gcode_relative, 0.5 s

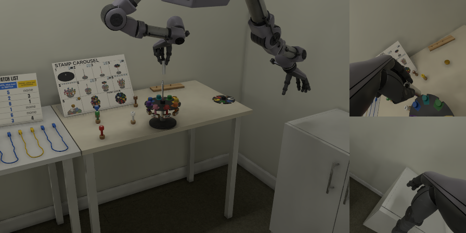R 603 16 991, 0 0 -100, 100 0 0, 96, tips 15 -12 123, 26 105 124, 5 106 125, -16 106 122, -40 102 103. L 82 401 1112, 0 0 -100, 18 -98 0, 12, tips 15 -32 124, 21 -59 125, 5 -60 125, -12 -42 57, -28 -39 52. Base. Camera -754 -1190 1608, 45 80 -41, 87 -49 1

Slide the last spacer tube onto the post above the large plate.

T2 G91 G1 X0.0 Y0.0 Z0.0 A0.0 B0.0 C0.0 S0.0
M100 (base) -58.2 -52.7 0.0
